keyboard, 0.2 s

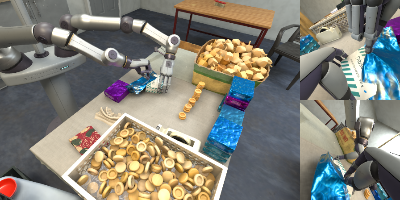R 13 573 772, 46 89 -5, 82 -40 42, 0, tips 15 43 137, 23 53 137, 5 32 81, -11 28 70. L 90 629 780, -17 99 -3, 6 4 100, 106, tips 17 19 131, 29 -124 132, 5 -121 134, -18 -118 133. Camera 657, 3 70 71, 100 -4 0

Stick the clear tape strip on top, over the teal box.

R> d6 f3 w12 i1 e2
